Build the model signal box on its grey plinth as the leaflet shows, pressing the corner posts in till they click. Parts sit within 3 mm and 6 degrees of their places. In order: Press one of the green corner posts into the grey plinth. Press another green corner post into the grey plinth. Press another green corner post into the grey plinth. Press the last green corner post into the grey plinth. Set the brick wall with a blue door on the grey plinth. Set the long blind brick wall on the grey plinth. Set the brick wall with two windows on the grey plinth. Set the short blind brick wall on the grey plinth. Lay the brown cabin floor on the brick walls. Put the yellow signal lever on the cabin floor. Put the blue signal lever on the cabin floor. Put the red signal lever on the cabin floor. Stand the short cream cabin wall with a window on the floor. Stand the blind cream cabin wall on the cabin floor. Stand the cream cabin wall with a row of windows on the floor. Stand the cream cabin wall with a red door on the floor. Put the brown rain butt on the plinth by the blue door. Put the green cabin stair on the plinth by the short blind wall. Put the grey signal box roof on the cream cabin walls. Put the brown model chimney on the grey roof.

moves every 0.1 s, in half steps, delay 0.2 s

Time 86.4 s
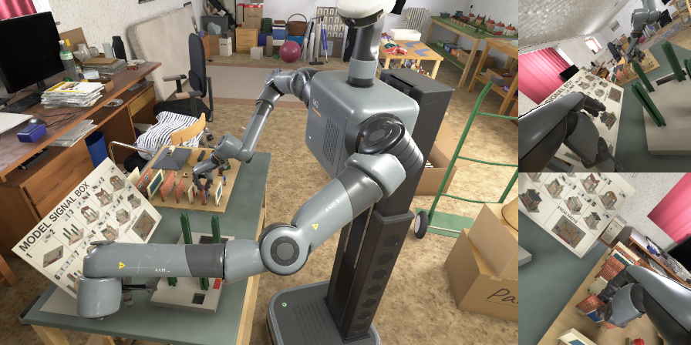C535 R447685494499600500401499512001t517538624i524555625m506556624r487540566e520600559 L417668372490596525535527410096t517513622i529394623m506393625r482393621e512614352

R500496500r500500497
Rr500500497
hold
R500496500r500500497
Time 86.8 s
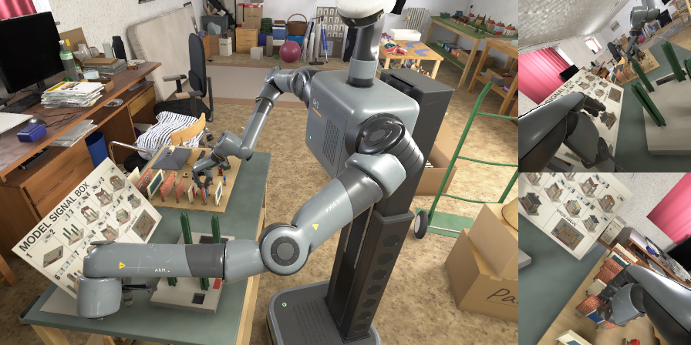C535 R447683494499600500401499512001t516538624i524555625m506556624r487540562e520599559 L417668372490596525535527410096t517513622i529394623m506393625r482393621e512614352

R501474497500496500500
R501448491500488500500e495450508
R502426471500478500500t502510497r500501498e489440506
R503414452502470499500e486440503
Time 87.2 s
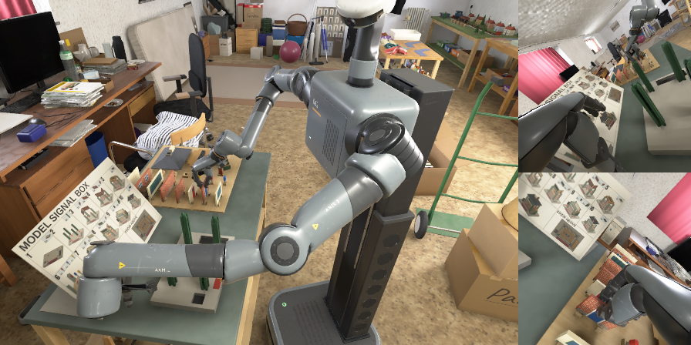C535 R447679494499600500400499509001t516538624i524555625m506556624r487540559e520594560 L417668372490596525535527410096t517513622i529394623m506393625r482393621e512614352

R503420433500464500500e482464496
R502432420500462500500r500502499
R505444415500462500500
R505452415500462500500
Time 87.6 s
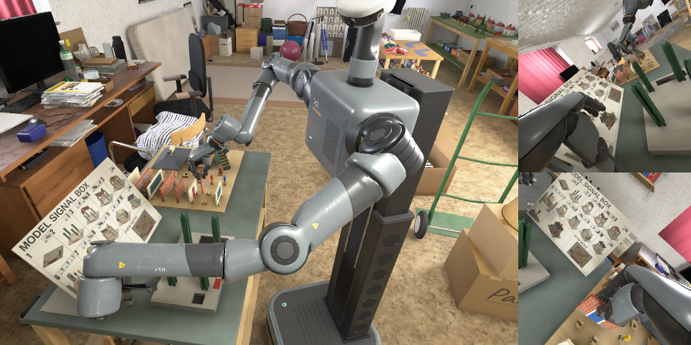C535 R448662482499600500401499486001t517538624i524555625m506556624r487541557e516586560 L417668372490596525535527410096t517513622i529394623m506393625r482393621e512614352

R504460413500462500500
R504466413498462501500
R504470413498462501500
R504472413500462500500
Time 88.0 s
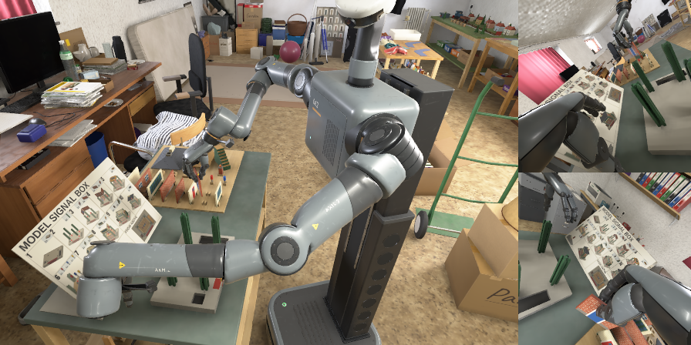C535 R449652463499600500409499458001t517538624i524555625m506556624r486543556e507591555 L417668372490596525535527410096t517513622i529394623m506393625r482393621e512614352

R504474413500462500500e445518456
R504478413498464501500e446514452
R503480411498464501500
R505482411498462501500
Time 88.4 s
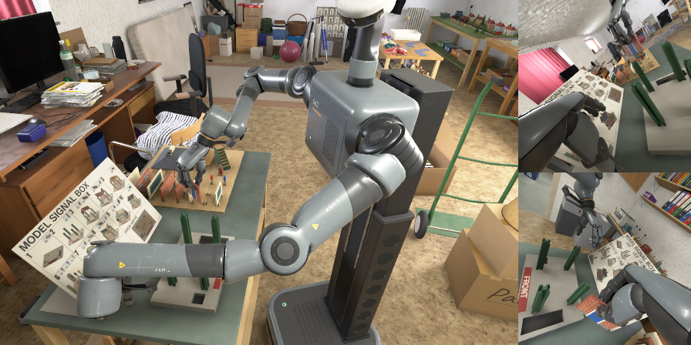C535 R450647444498600500425499433001t517538624i524555625m506556624r486543556e496596545 L417668372490596525535527410096t517513622i529394623m506393625r482393621e512614352

R506484408498462501500
R506486406498464501500
R504488402498464501500
R505492398498462501500
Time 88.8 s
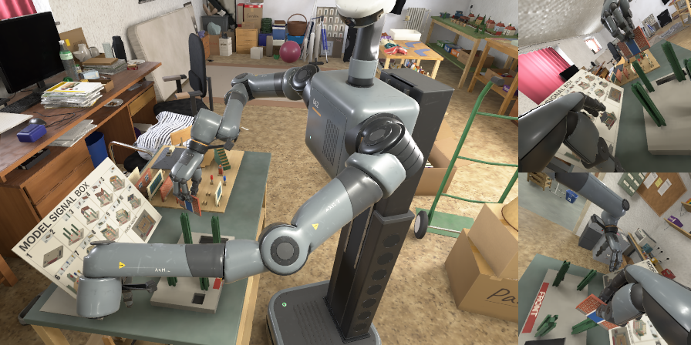C535 R451643423498600499447498415001t517538624i524555625m506556624r486543556e484599531 L417668372490596525535527410096t517513622i529394623m506393625r482393621e512614352

R506498395498464501500
R506504400498466501500
R504514424498474501500
R503520452496484501500
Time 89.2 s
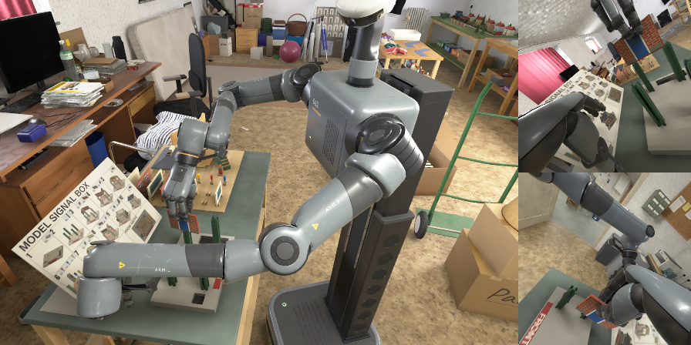C535 R452642401499600498473498404001t517538624i524555625m506556624r486543556e475600511 L417668372490596525535527410096t517513622i529394623m506393625r482393621e512614352

R502514478496492501500
hold
hold
hold
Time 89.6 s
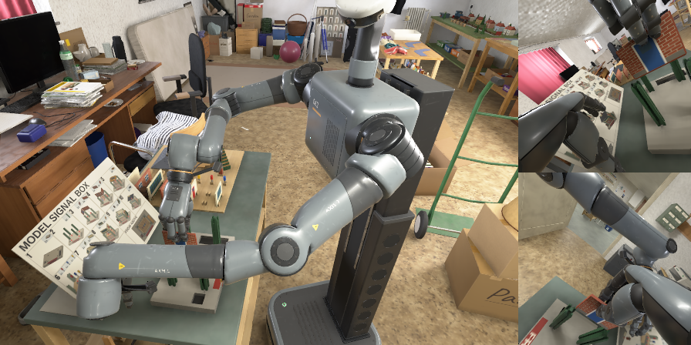C535 R453646391499600497485497401001t517538624i524555625m506556624r486543556e474602504 L417668371490596525535527410096t517513622i529394623m506393625r482393621e512614352

R498504501501502502500
R499506503
R501508504
R500508504501502502500
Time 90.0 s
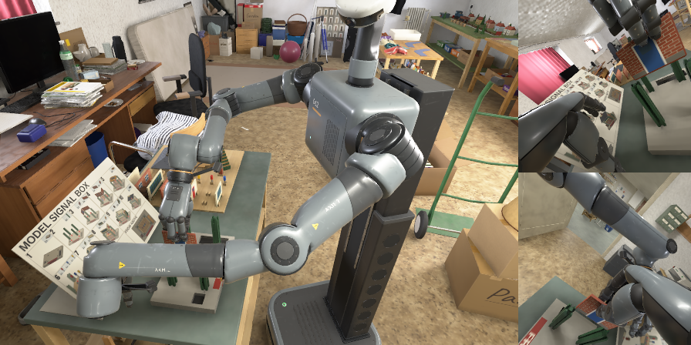C535 R452646392498600497484497401001t517538624i524555625m506556624r486543556e474602505 L417668372490596525535527410096t517513622i529394623m506393625r482393621e512614352

R499512503
R500514500
R502516499
R500516500
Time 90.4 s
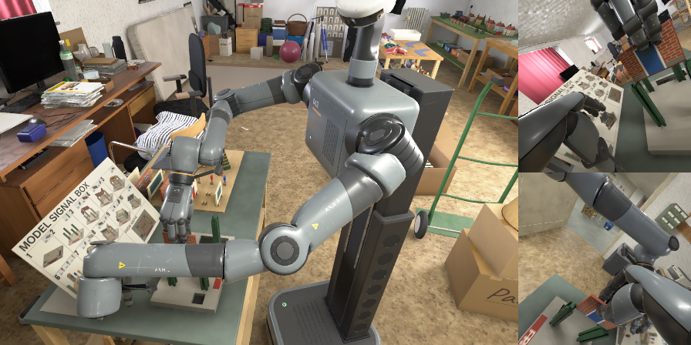C535 R452648392497600497483497402001t517538624i524555625m506556624r486543556e475603505 L417668372490596525535527410096t517513622i529394623m506393625r482393621e512614352

R500512500
Re497494499
hold
hold
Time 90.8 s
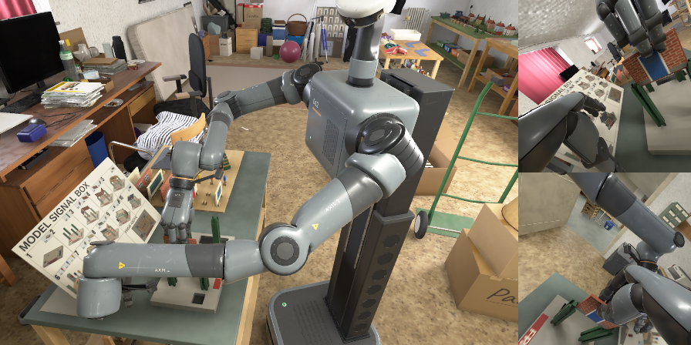C535 R452651392497600498483497402001t517538624i524555625m506556624r486543556e475604505 L417668372490596525535527410096t517513622i529394623m506393625r482393621e512614352

R500524500
R500550500
R501566502
R500572500
